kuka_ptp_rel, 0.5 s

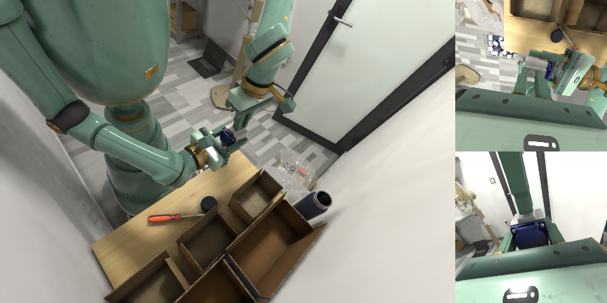R joints 4 -3 -2 94 107 -76 116, 447 -29 1010, 41 91 0, 91 -41 0, 51. L joints 93 5 -103 81 121 -93 79, 448 -28 1055, 0 0 -100, -42 -91 0, 16. Torso joints 446. Base. Camera 504 -407 1461, -9 57 -82, 88 43 20

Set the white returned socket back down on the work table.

R: GRIP(41.2)
L: PTP_REL {A1 1.83, A2 0.26, A3 0.61, A4 0.66, A5 2.11, A6 -1.32, A7 0.63}
L: GRIP(0.2)
